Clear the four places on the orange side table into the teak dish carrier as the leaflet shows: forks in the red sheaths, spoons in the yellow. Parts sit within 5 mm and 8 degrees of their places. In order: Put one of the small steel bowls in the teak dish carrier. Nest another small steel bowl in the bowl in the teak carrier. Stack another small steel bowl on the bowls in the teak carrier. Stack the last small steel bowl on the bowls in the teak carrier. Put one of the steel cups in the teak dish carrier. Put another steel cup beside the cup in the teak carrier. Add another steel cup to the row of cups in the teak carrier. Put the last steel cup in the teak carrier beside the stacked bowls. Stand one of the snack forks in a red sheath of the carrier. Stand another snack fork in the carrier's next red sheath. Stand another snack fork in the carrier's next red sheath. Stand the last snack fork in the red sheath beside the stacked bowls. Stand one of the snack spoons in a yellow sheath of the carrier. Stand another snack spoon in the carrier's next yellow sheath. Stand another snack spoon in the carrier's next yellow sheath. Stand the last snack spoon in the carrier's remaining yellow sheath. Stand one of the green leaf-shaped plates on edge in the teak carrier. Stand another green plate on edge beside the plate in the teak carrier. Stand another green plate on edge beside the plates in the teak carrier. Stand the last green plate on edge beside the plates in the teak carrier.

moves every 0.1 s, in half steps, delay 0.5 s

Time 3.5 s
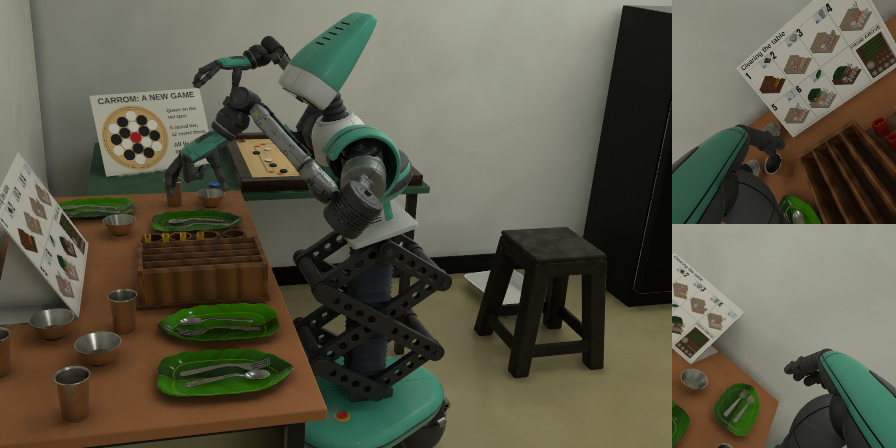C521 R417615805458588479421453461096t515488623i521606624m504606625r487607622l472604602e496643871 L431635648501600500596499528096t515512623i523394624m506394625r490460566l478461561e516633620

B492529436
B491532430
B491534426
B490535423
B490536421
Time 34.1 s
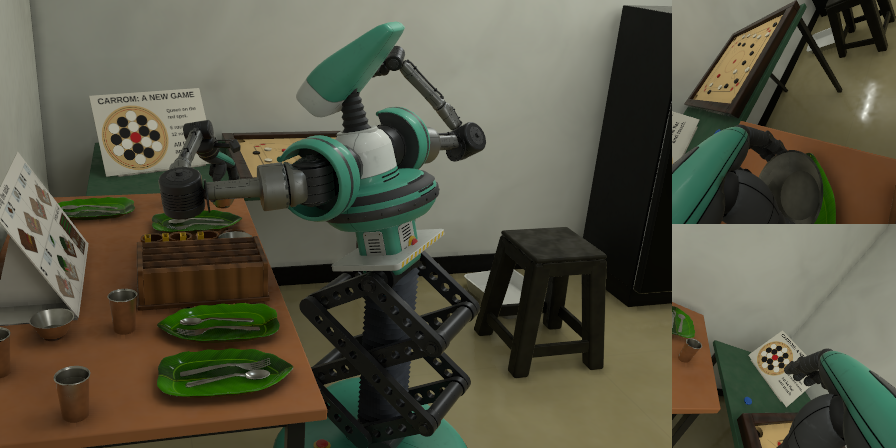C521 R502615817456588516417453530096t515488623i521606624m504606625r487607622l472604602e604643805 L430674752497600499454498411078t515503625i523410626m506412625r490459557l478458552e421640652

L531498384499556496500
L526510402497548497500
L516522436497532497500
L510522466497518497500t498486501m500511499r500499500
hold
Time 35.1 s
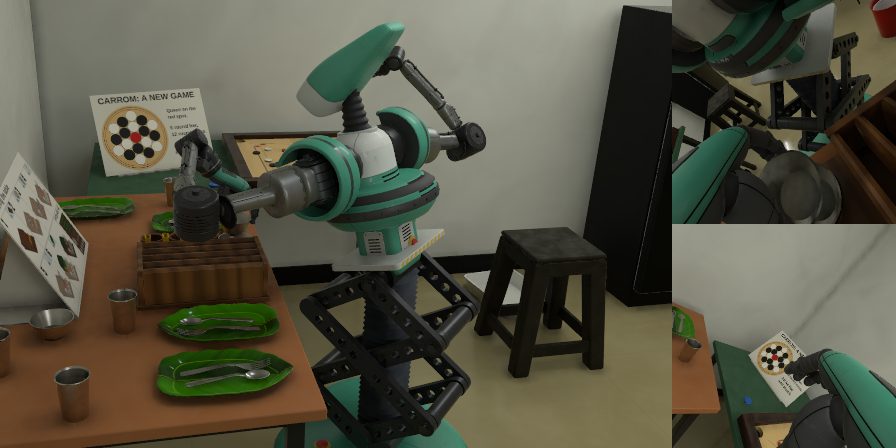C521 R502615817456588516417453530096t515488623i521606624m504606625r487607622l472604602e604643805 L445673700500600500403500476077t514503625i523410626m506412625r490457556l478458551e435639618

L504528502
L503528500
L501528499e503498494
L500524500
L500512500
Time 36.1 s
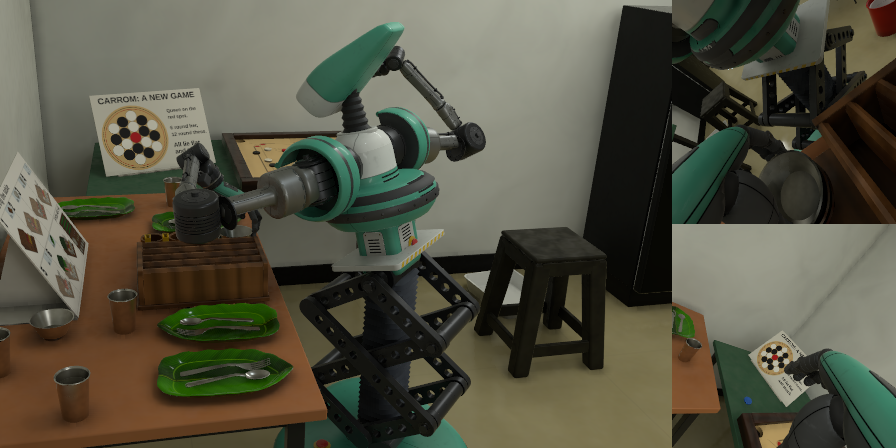C521 R502615817456588516417453530096t515488623i521606624m504606625r487607622l472604602e604643806 L446682700500600499403500476077t514503625i523410626m506412625r490457556l478458551e436640618

Lt500501500i500499500m500499500
Lt500501500i500498500
Lt500501500i500498500m500498500
Lt500501500i500497500m500498500
Lt500504499i500493500m500492500r500501501l500501501
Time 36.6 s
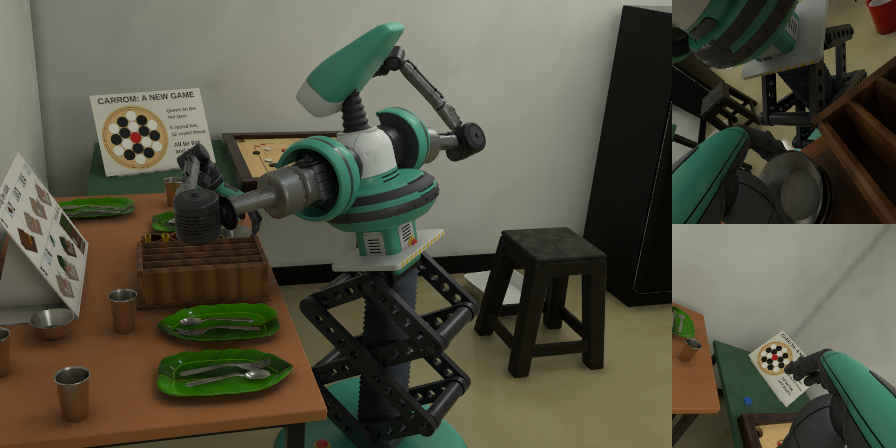C521 R502615817456588516417453530096t515488623i521606624m504606625r487607622l472604602e604643806 L446682701500600500403500476078t515504625i524410626m506412625r490457556l478458551e436640618

Lt500505499i500488499m500484500r500502504
Li500490499r500501503l501502505
Li500494499r500501507l501501504
Lt501501500r500501505
Lt501501500r500501505l500500502
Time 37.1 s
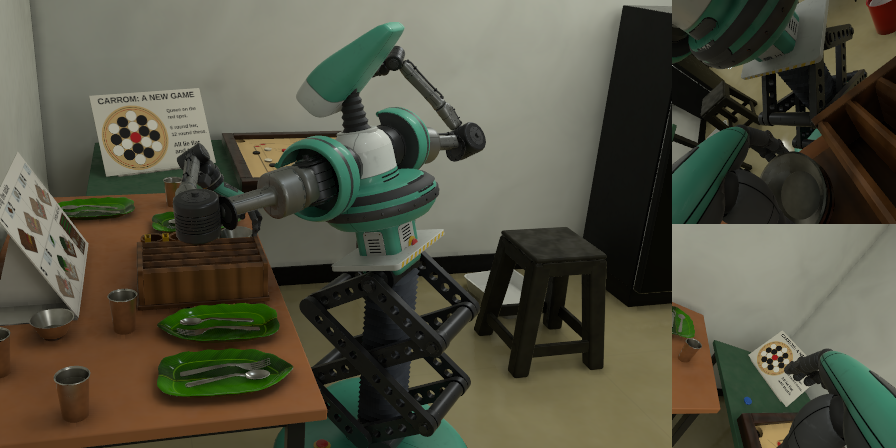C521 R502615817456588516417453530096t515488623i521606624m504606625r487607622l472604602e604643806 L446682700500600500403500476084t514507625i524407626m506409625r490457556l478458551e436640618

hold
Lr500500502l500500502
L500496500
L500480500l500500502
L501462499
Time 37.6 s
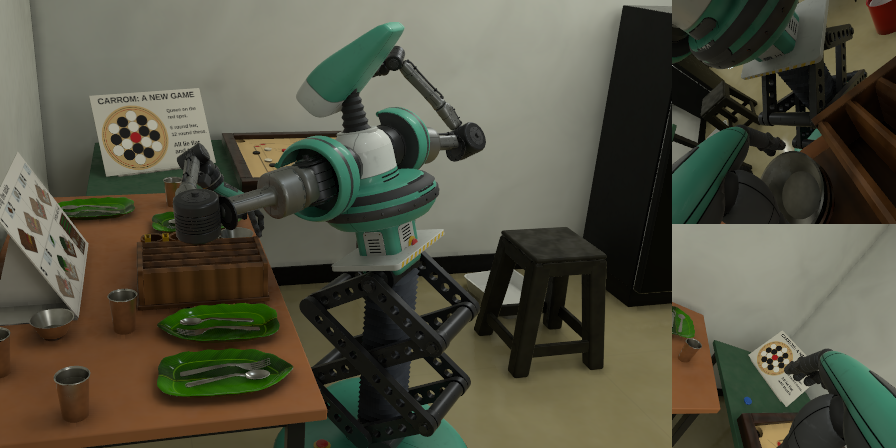C521 R502615817456588516417453530096t515488623i521606624m504606625r487607622l472604602e604643806 L446682700500600500403500476096t515512623i524396625m506394625r490460564l479460556e436640618

L501456499
L500458500l501500501
L500474500
hold
hold
hold
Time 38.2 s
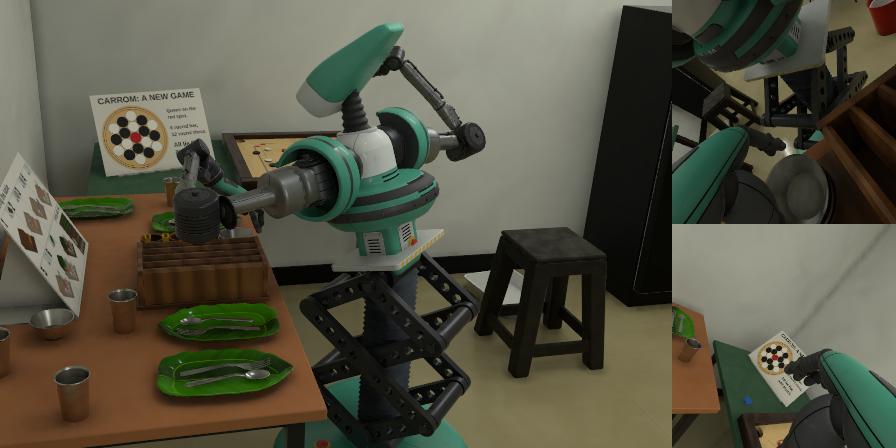C521 R502615817456588516417453530096t515488623i521606624m504606625r487607622l472604602e604643806 L446678700500600500403500476096t516512623i524396625m506394625r490460566l478461558e436639618

L497480494497492500500
L492460483493482501500
L482448460490468504500
L471446437486454505500
L466456420486448505500
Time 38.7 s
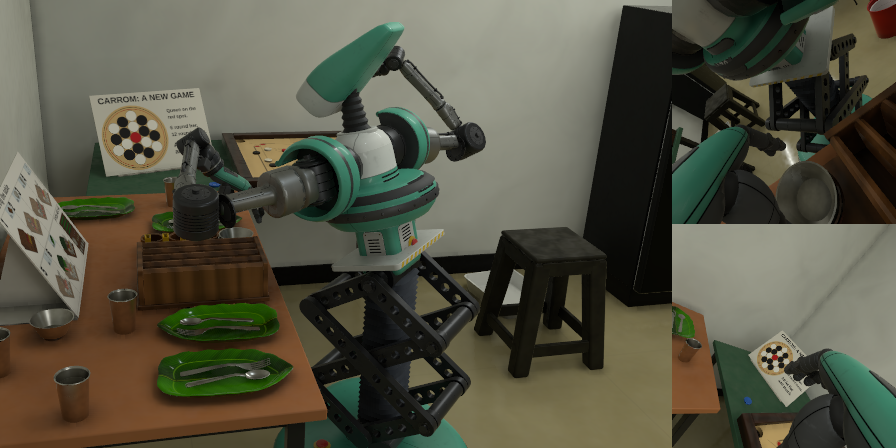C521 R502615817456588516417453530096t515488623i521606624m504606625r487607622l472604602e604643806 L446672700500600500403500476096t515512623i524396625m506394625r490460566l479461559e435638618

L464468411486446508500
L461476405485444511500
L458482402487444512500
L457490401490444512500
L454496401490444512500e586490464
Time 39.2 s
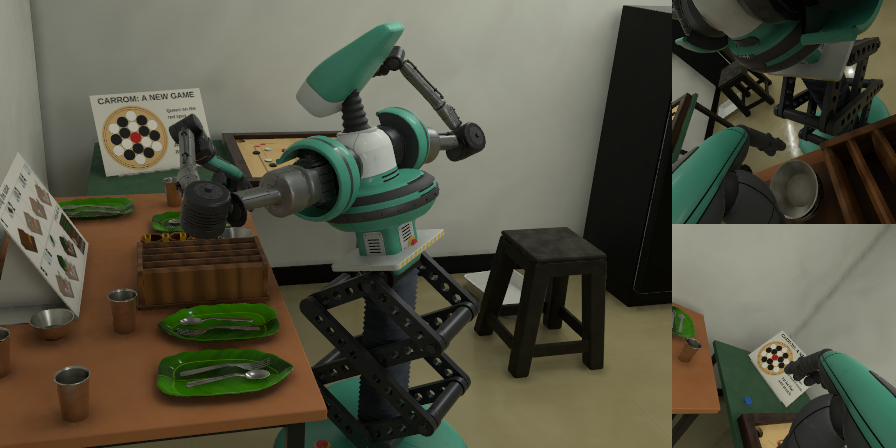C521 R502615817456588516417453530096t515488623i521606624m504606625r487607622l472604602e604643806 L440660687498599490416493446096t515512623i524396625m506393625r490460566l479461559e445632607

L453500399491444514500e579496473
L451502401495446515500
L448506400498446515500
L445510403498444515500
L441514404501444516500
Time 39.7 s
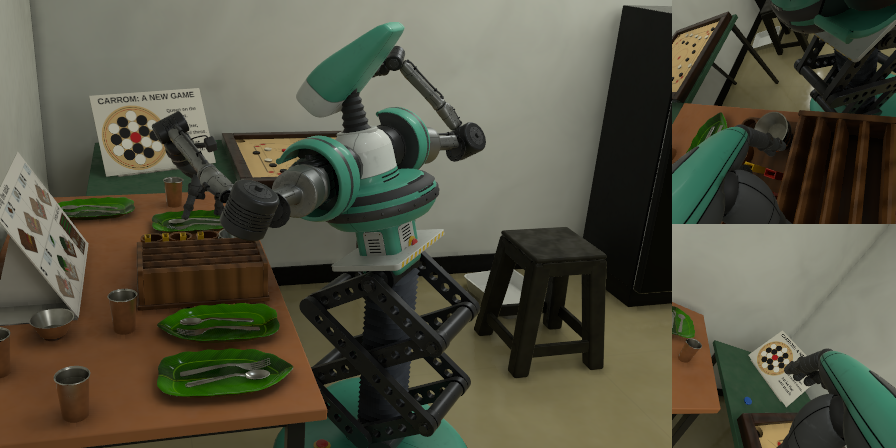C521 R502615817456588516417453530096t515488623i521606624m504606625r487607622l472604602e604643806 L430656663497598479452480415096t515512623i524396625m506393625r490460566l479461559e466627595

L438518407504446516500
L437522411507446516500
L435524416508446514500e516508499
L431526420509444513500
L426528427511444512500
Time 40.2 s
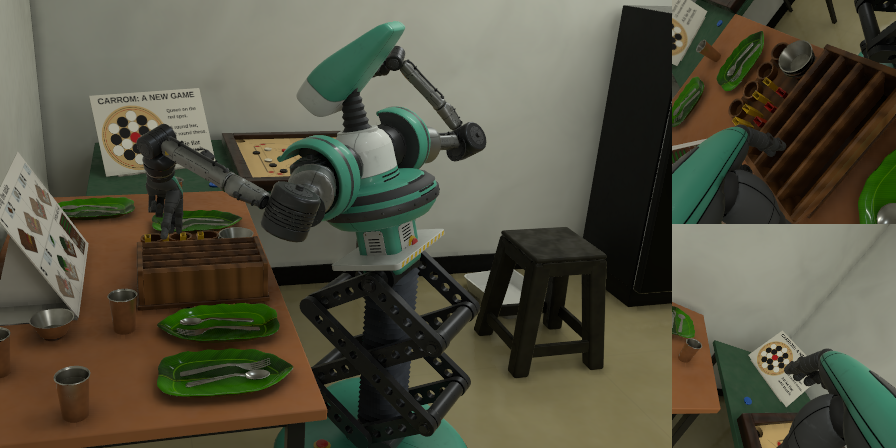C521 R502615817456588516417453530096t515488623i521606624m504606625r487607622l472604602e604643805 L416658635497596474505474404096t515512623i524396625m506393625r490460566l479461559e485625590

L423532435514446509500
L419536442515446508500
L410540453515444508500
L404544464514446506500
L402550479514450503500
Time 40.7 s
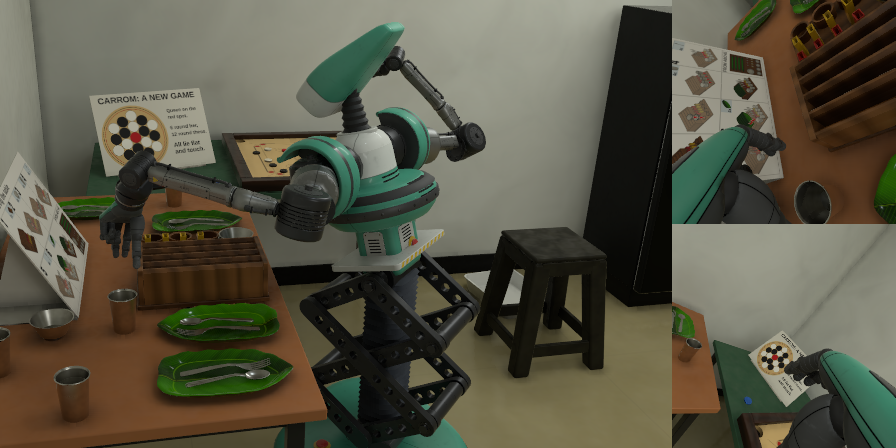C521 R502615817456588516417453530096t515488623i521606624m504606625r487607622l472604602e604643806 L398664612498598480556484418096t515512623i524396625m506393625r490460566l479461559e491625590

L404552494513458502500
L426546506508474503500
L454538512503488503500
L478520512
hold
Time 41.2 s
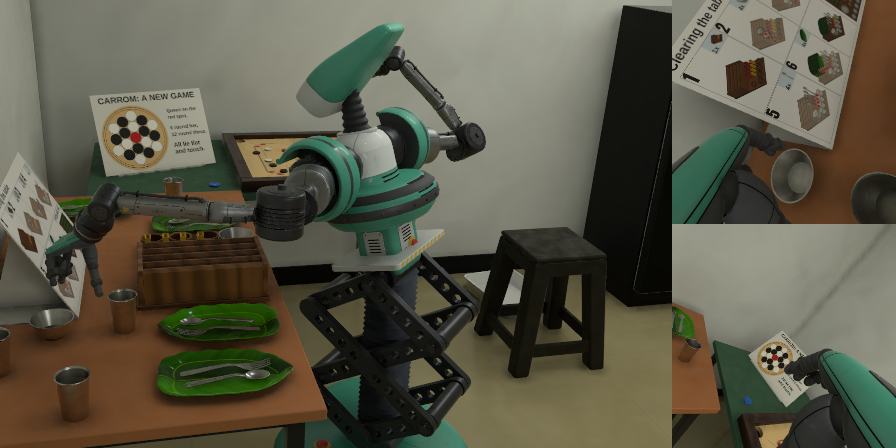C521 R502615817456588516417453530096t515488623i521606624m504606625r487607622l472604602e604643806 L375674598501600494590497456096t515512623i524396625m506393625r490460566l479461559e481626591

hold
hold
hold
hold
L499502501
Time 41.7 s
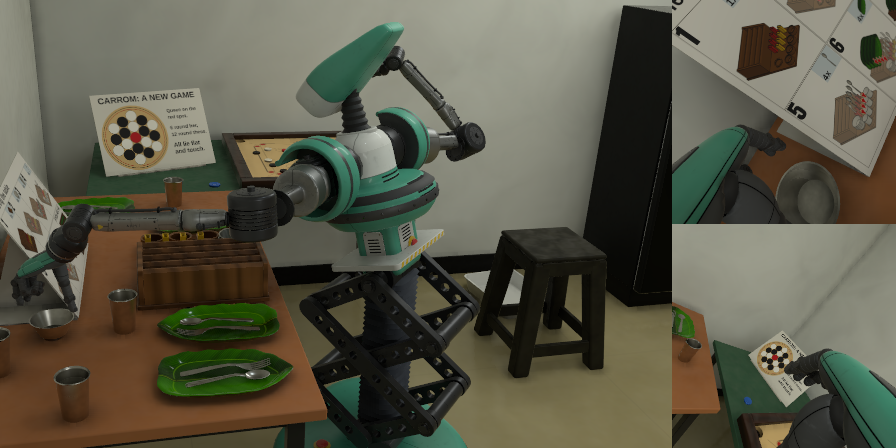C521 R502615817456588516417453530096t515488623i521606624m504606625r487607622l472604602e604643806 L362683599500600500596499472096t515512623i524396625m506393625r490460566l479461559e467629594

hold
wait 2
L510516499
L516532496
L512540495
L504538499
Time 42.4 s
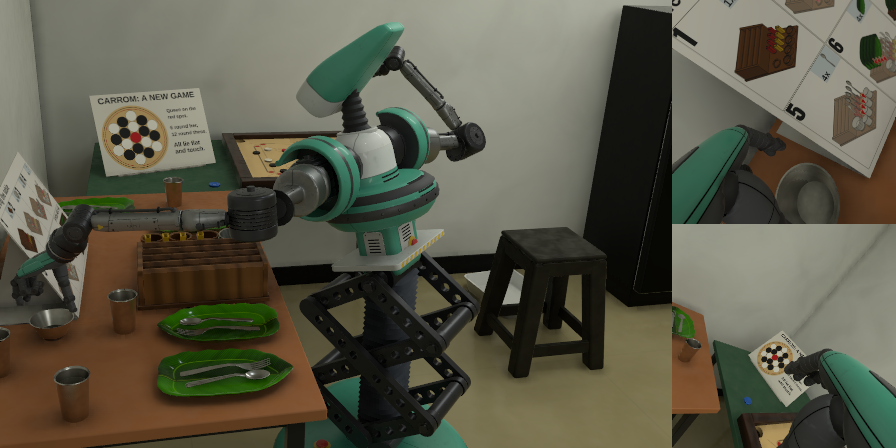C521 R502615817456588516417453530096t515488623i521606624m504606625r487607622l472604602e604643806 L361684599500600499596500472096t515512623i524396625m506393625r490460566l479461559e467629594

L501524501
hold
hold
hold
hold
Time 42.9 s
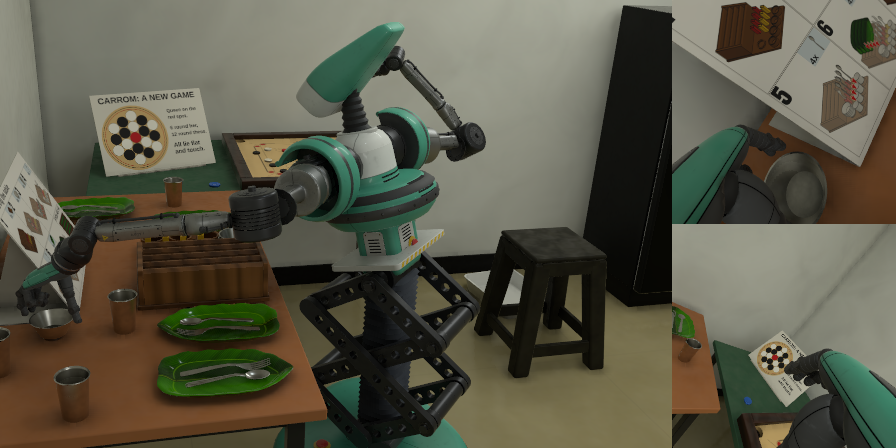C521 R502615817456588516417453530096t515488623i521606624m504606625r487607622l472604602e604643806 L364692598500600499596500472096t515512623i524396625m506393625r490460566l479461559e468629594

Lt500498501i500502500m501503500
Lt500496501i500504500m501505500
Lt500495501i500503500m500505500
Lt500493501i500500499m500505500
Li501497498m500505500
Lt500501500i501492498m500505500
Lm500505500
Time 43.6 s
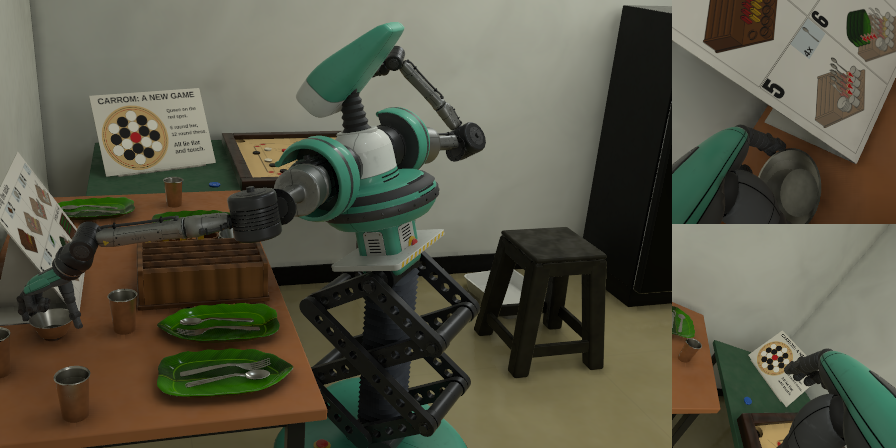C521 R502615817456588516417453530096t515488623i521606624m504606625r487607622l472604602e604643806 L364693598500600499596500472096t515512623i524397625m506394625r490460566l479461559e468629594

Li500494498m500505500
Lm500505500
Lm500505500
Lm500505500
Lm500505500
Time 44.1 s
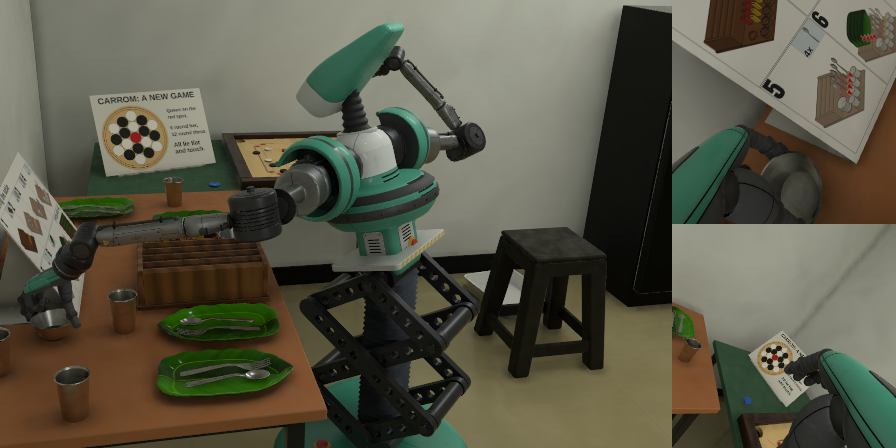C521 R502615817456588516417453530096t515488623i521606624m504606625r487607622l472604602e604643806 L364693598500600499596500472090t515507624i524402627m506402625r490460566l479461559e468629594

Lm500505500
Lm500501500
Lt500491502i500499500m500502500r500500499
Lt500483503i500503501m500505500r500500497l500500497
L500496500t500479503i500505501m500508499
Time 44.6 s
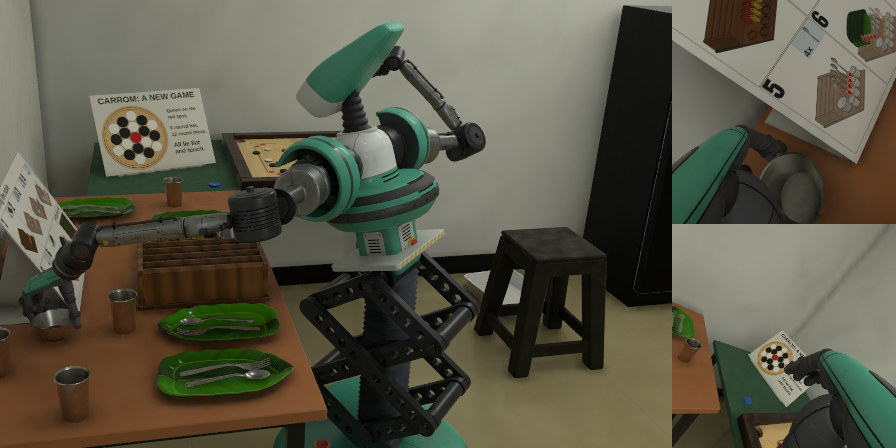C521 R502615817456588516417453530096t515488623i521606624m504606625r487607622l472604602e604643806 L364693598500600499596500472089t515509624i523400626m506410625r490460566l479461559e468629594

L500476500t499483502m500510498r500500497
L503452497t499487502i500503501m500513498r500500497l501500498
L519424494503506500500t499487501m500515498l501499498
L537404490503518500500r500500497l500499498e534496490
L559410499504536502500i500502500r500500497l500500498e543502487
L574428515506552503500e546506488
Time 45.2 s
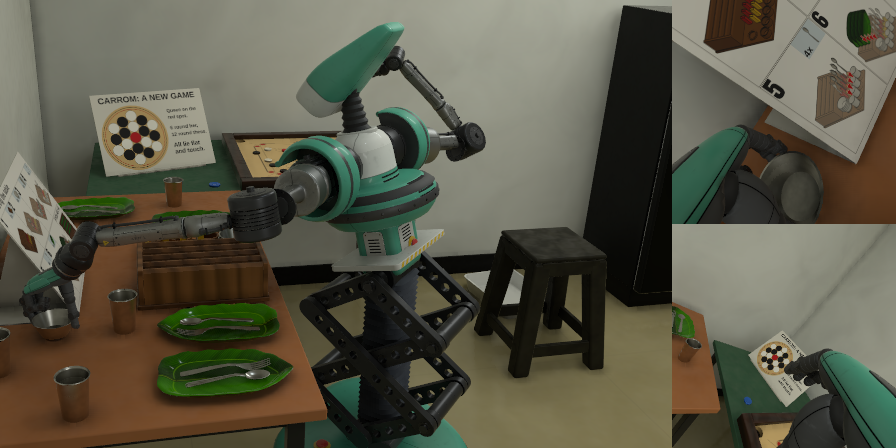C521 R502615817456588516417453530096t515488623i521606624m504606625r487607622l472604602e604643806 L364692599500600499596500472082t516503625i523403627m506410626r490460564l479460557e468629594

L577444533506558503500r500499497l500499498e540508490
L575456545506560503500
L573464558504562504500
L570468566504562504500r499499499l500499499
L568472576504560504500
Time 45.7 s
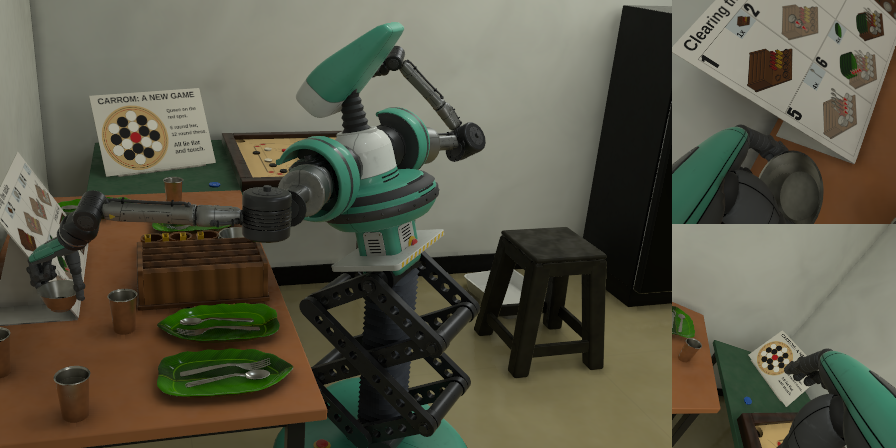C521 R502615817456588516417453530096t515488623i521606624m504606625r487607622l472604602e604643806 L371673598499600501591501459080t516503625i523405627m506410625r491460560l479460554e475628592

L568476582504560504500
L568480587503562503500t498486502r500498499l500500499
L566482592501560504500
L566486597500560503500
L566488600498562504500
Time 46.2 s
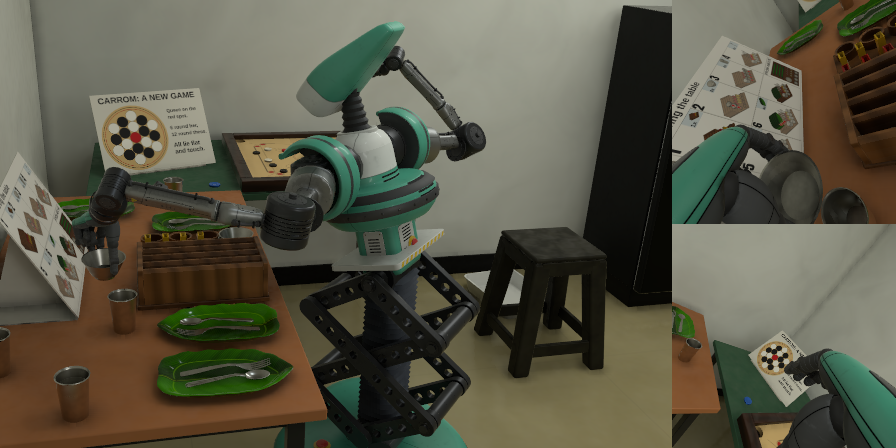C521 R502615817456588516417453530096t515488623i521606624m504606625r487607622l472604602e604643805 L391661611496600506555507417080t516502625i523406627m506410625r490459557l479458552e485630590

L563490606498562504500e466508504
L563494608499560501500e453506508
L561500610497560503500e443502512
L560504611496560501500
L560508611496560501500
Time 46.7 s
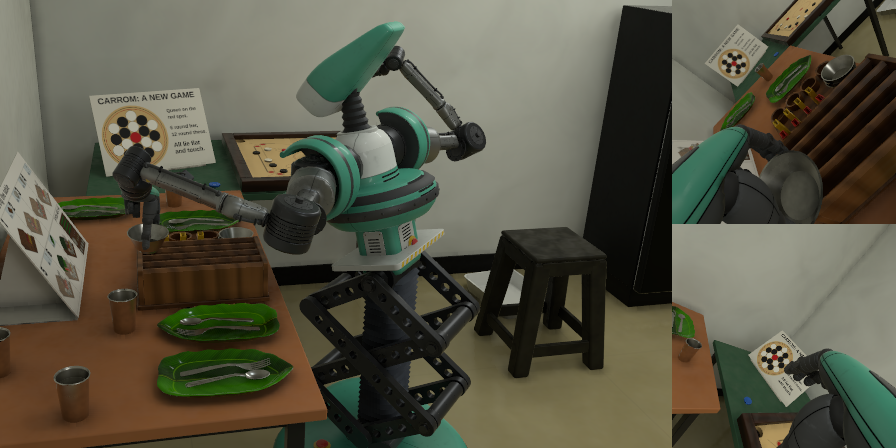C521 R502615817456588516417453530096t515488623i521606624m504606625r487607622l472604602e604643805 L409656635495599509503509400080t515503625i523406627m506410625r490457556l478458551e486631590

L560514611496560501500
L555520610497560500500
L553526607496560498500
L549536597496558498500
L542544584496554498500t499487501
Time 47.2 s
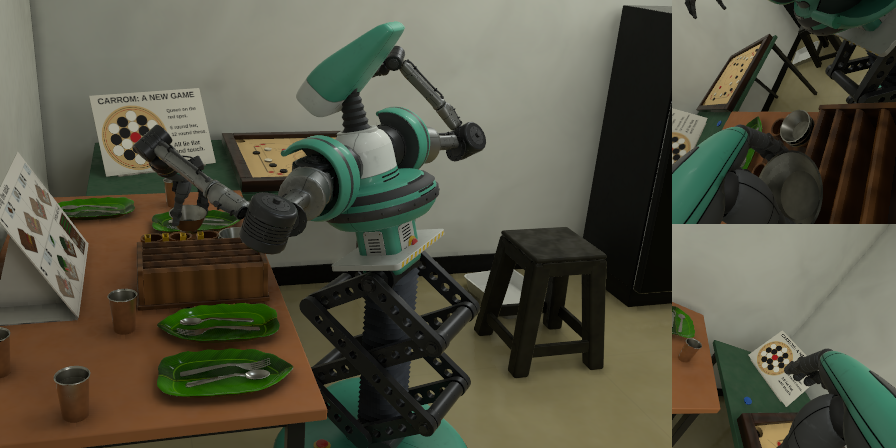C521 R502615817456588516417453530096t515488623i521606624m504606625r487607622l472604602e604643805 L427655667497600507444504417080t515503625i523406627m506410625r490457556l478458551e468631594

L528542556496540498500
L514536530499526499500
L507520510500512500500e488498514
Lt499488502m500512499
hold
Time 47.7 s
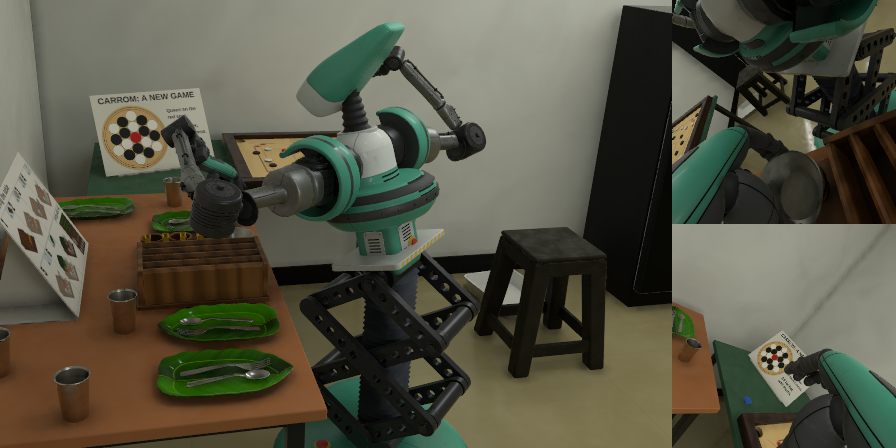C521 R502615817456588516417453530096t515488623i521606624m504606625r487607622l472604602e604643805 L440661692499600503411501455080t515503625i523406627m506410625r490457556l478458551e445631608

L500500500t500487502i500501501m500513499
hold
hold
hold
L500498497
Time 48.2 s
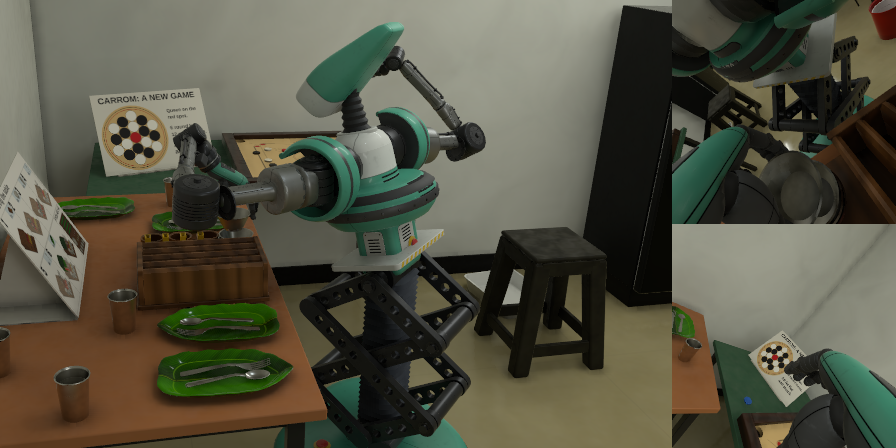C521 R502615817456588516417453530096t515488623i521606624m504606625r487607622l472604602e604643806 L444669700500600501403501476080t515503625i523406627m506410625r490457556l478458551e435632618

hold
hold
hold
L506512503499502501500
L511526503496502501500t499486501i500503500
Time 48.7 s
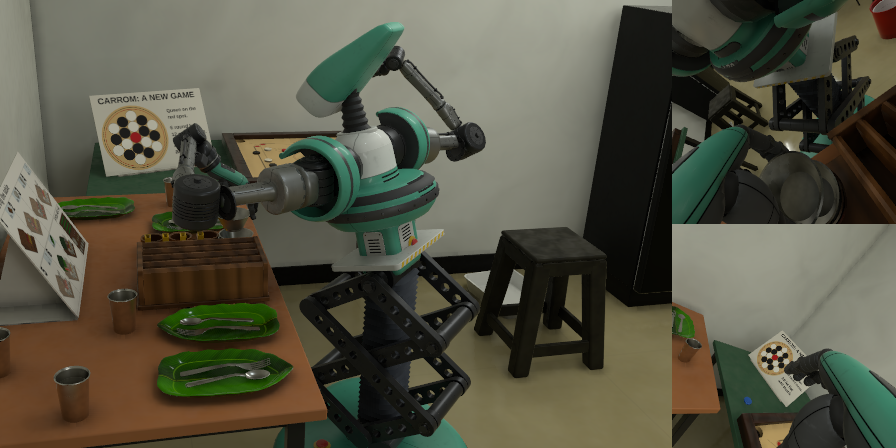C521 R502615817456588516417453530096t515488623i521606624m504606625r487607622l472604602e604643806 L444669700500600501403501476081t516503625i524405627m506411626r490457556l478458551e435632618

L508532503496500501500
L503532500
L501528499
L501524499500500500500
L500514500
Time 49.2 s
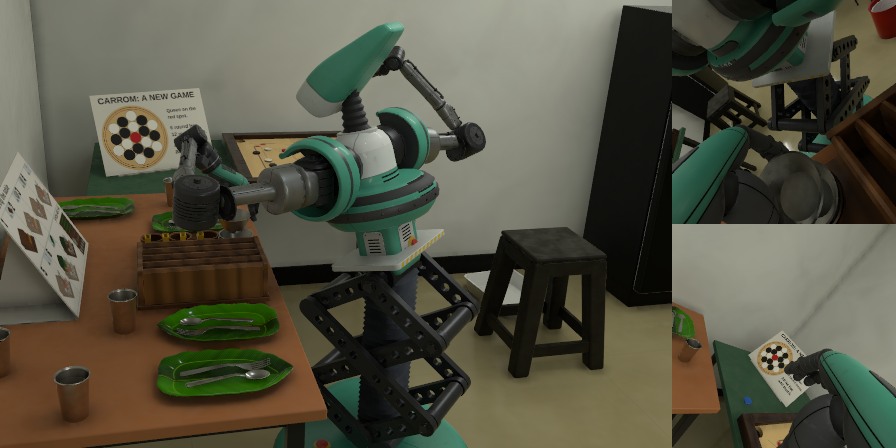C521 R502615817456588516417453530096t515488623i521606624m504606625r487607622l472604602e604643806 L445671700500600500403500476081t516503625i524405627m506411626r490457556l478458551e435632618

hold
hold
hold
hold
Lt499490501i500501500m500510499
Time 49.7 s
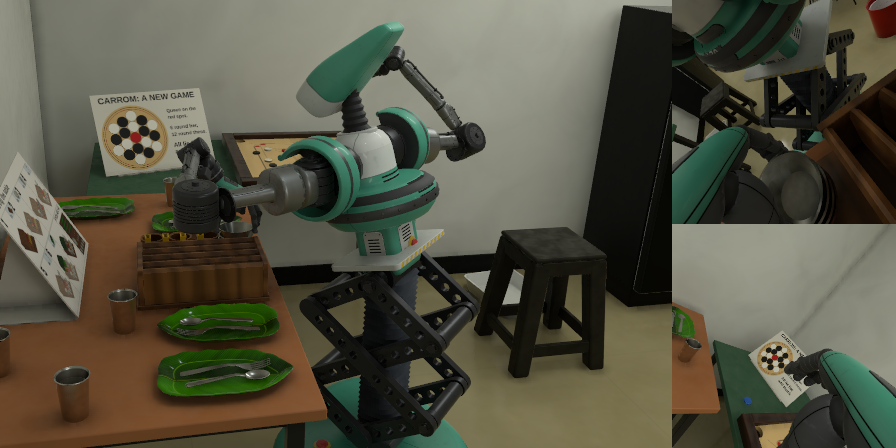C521 R502615817456588516417453530096t515488623i521606624m504606625r487607622l472604602e604643806 L446679700500600498403499476079t516503625i524407627m506411626r490457556l478458551e435635618

Lt500497501i500501500m500504500
Lt500501500i500499500m500499500
Lt500501500i500498500
Lt500501500i500497500m500498500
Lt500501500i500497500m500498500
Lt500505499i500496499m500493500r500501501l500501501
Lt500505499i500494499m500486500r500501502
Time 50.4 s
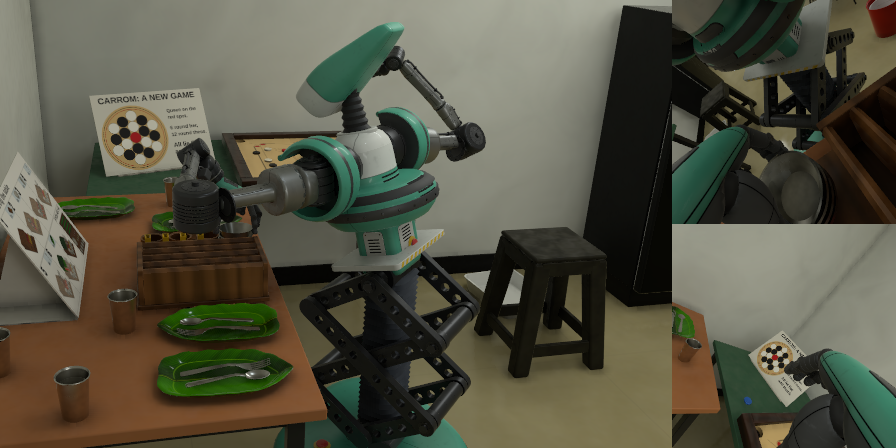C521 R502615817456588516417453530096t515488623i521606624m504606625r487607622l472604602e604643806 L446679701500600498403499476080t515504625i524407627m506411626r490457556l478458551e435635618

Lt500505499i500493498r500502506l501502505
Li500493498r500501504l501501504
Lr500501507l501501506
Lr500501505
L500496500l500501504
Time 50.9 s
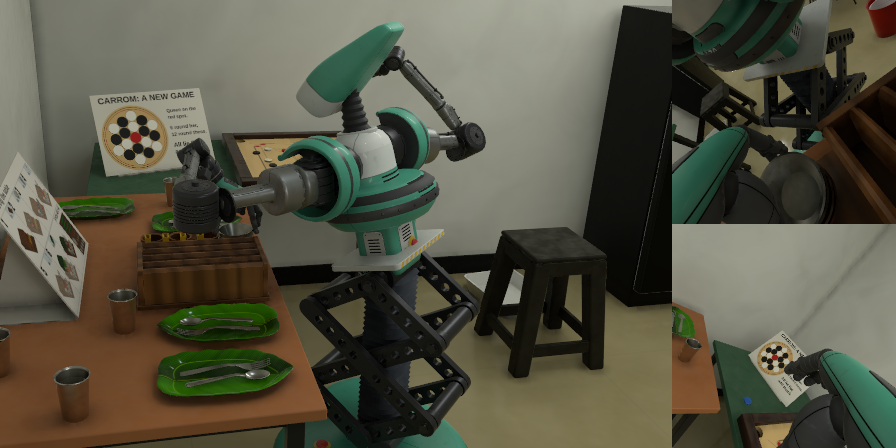C521 R502615817456588516417453530096t515488623i521606624m504606625r487607622l472604602e604643806 L446679701500600498403499476088t515507624i524403627m506406626r490457556l478458551e435635618

L500480500i500499500
L500462500r500500501
L501454499
L501458499
L500476500
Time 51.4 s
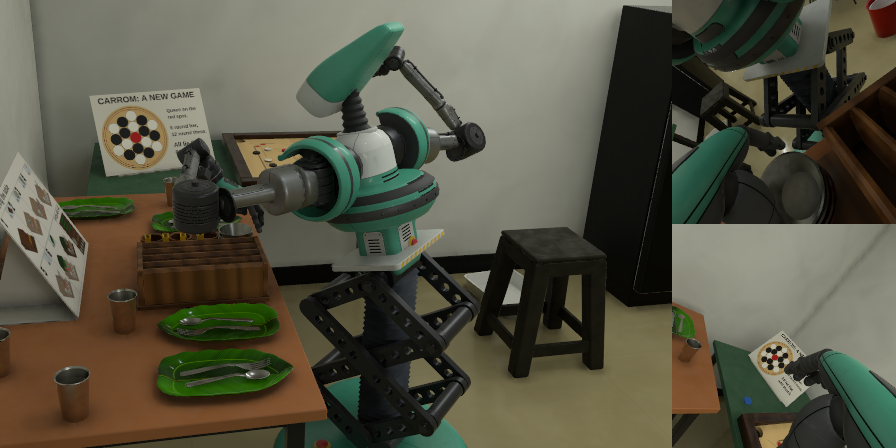C521 R502615817456588516417453530096t515488623i521606624m504606625r487607622l472604602e604643806 L446679701500600498403499476096t516512623i524395625m506394626r490459564l479460558e435635618

L500492500
hold
hold
L500498500500498500500t499498501i500501501
L496490496498490504500t499491501i500506500m500506499
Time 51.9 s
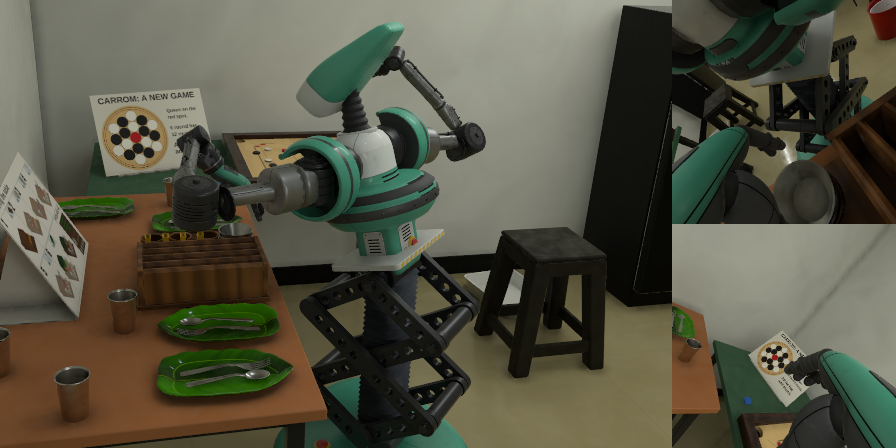C521 R502615817456588516417453530096t515488623i521606624m504606625r487607622l472604602e604643806 L446670700499600499403499476096t516512623i524396625m506394626r490460566l478461560e435633619

L489482491495480510500i500511500m500511499
L474478475492464512500t500494501i500505500m500511500
L460478460492452515500i500504500m500506500
L454482447491446517500
L451486442491444517500m500501500
L451490439490442515500t500500499
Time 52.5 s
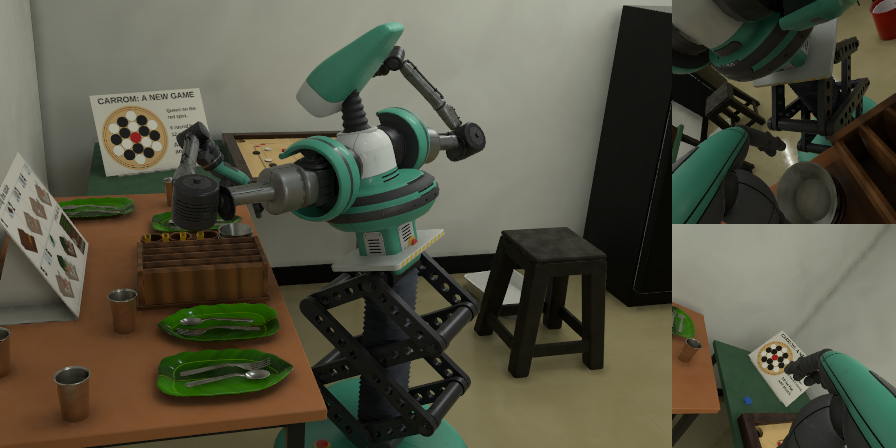C521 R502615817456588516417453530096t515488623i521606624m504606625r487607622l472604602e604643806 L445668700499600498404498473096t515510624i523398625m506396625r490460566l478461560e435632618

L453492437490442512500t500497499
L454494436490442512500
L457496436490442512500t500498500i500502500m500502500
L458496435491442511500t500499500i500501500m500500501
L460496433491440511500m500499500e546506476
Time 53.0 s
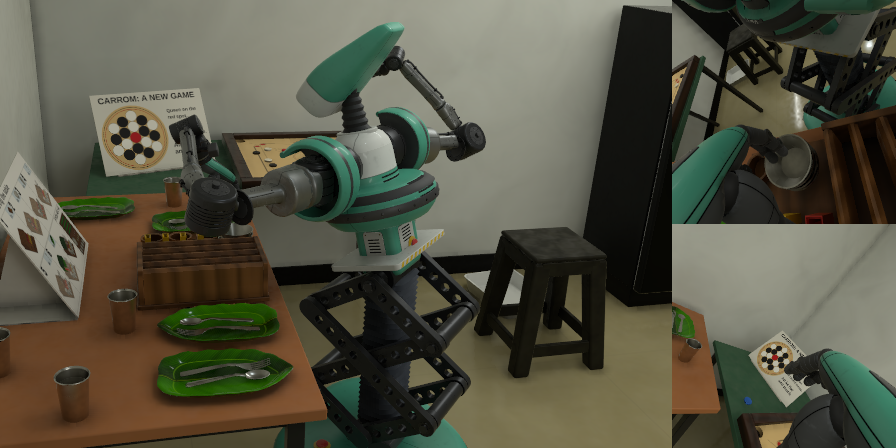C521 R502615817456588516417453530096t515488623i521606624m504606625r487607622l472604602e604643806 L434663689488598487426482436082t515503625i523406625m506406625r490460566l478461560e446631606

L463496431491440511500i500499500m500499500e545508480
L464496429491442511500
L464498429493442510500
L466498431493442510500
L469498431490442512500
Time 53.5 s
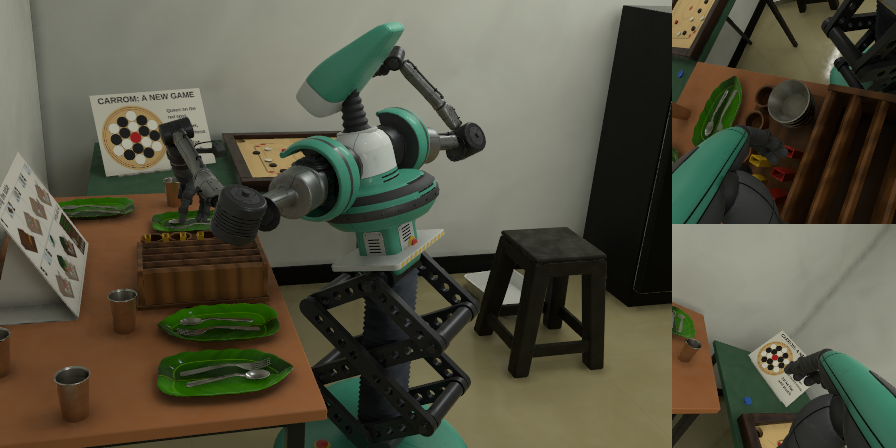C521 R502615817456588516417453530096t515488623i521606624m504606625r487607622l472604602e604643806 L422662670489595471473469409078t515500624i523408625m506408625r490460566l478461560e461630597

L470500430488444514500e530502491
L471500428491444514500e527504494
L473500427494442514500
L474500425495442513500
L476498424495442513500
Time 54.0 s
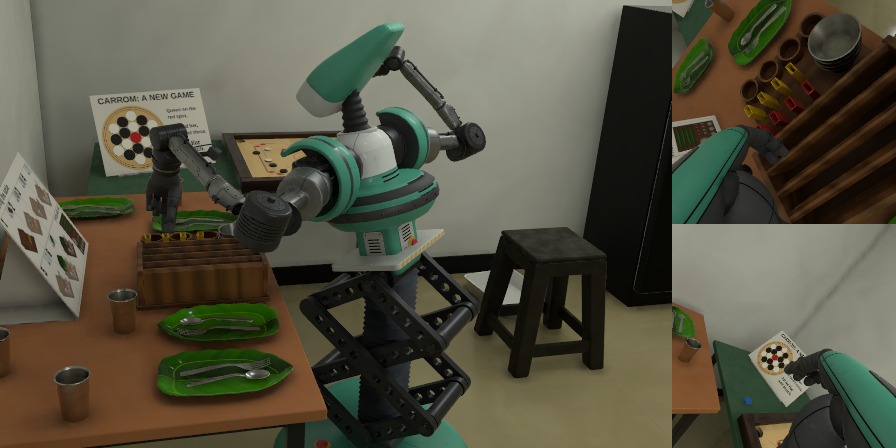C521 R502615817456588516417453530096t515488623i521606624m504606625r487607622l472604602e604643806 L413661651501592461528462412078t515500624i523407625m506406625r490460566l478461560e473631592

L477500423495442515500
L477500423497442517500e520500498
L479500421498442515500e517502498
L480502420498442515500e513498499
L483502420497444517500e513498499
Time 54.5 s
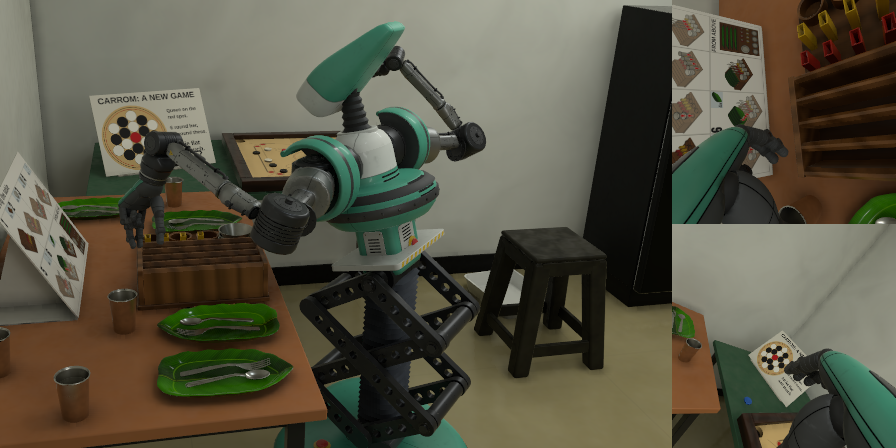C521 R502615817456588516417453530096t515488623i521606624m504606625r487607622l472604602e604643805 L405661629515590459577464448078t515500624i523407625m506406625r490460566l478461560e483631590

L483502420497444517500
L486502420495444518500
L486504420494444520500
L487504419496444520500
L489504418499442520500
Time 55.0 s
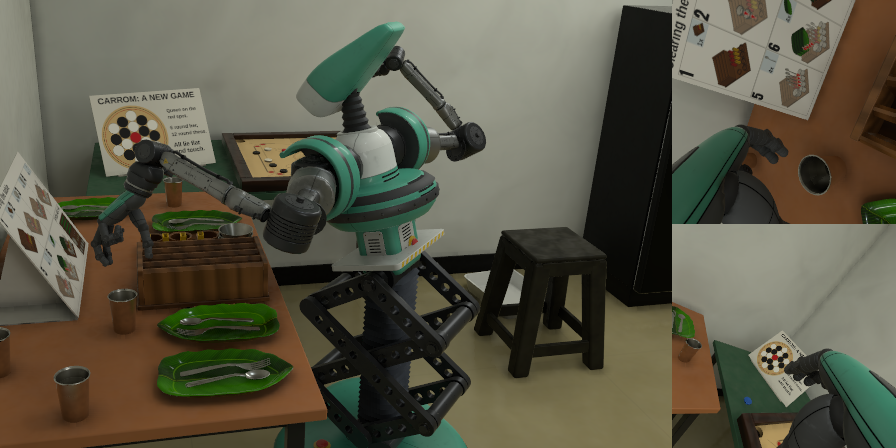C521 R502615817456588516417453530096t515488623i521606624m504606625r487607622l472604602e604643805 L400662609522591466596474494078t515500624i523407625m506406625r490460566l478461560e487630589

L490506416499442520500e487506501
L492508415501444518500
L492508412504444519500
L493508411504444519500
L496510411502442517500
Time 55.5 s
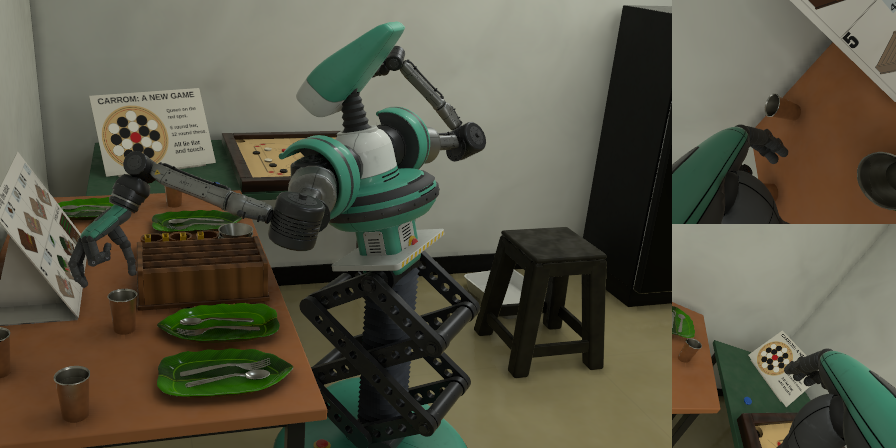C521 R502615817456588516417453530096t515488623i521606624m504606625r487607622l472604602e604643805 L396663585522595477586492551078t515500624i523407625m506406625r490460566l478461560e488629589

L496514411501442516500
L496516411502442517500
L498518409504442516500
L500524412504444513500
L501530422502448511500
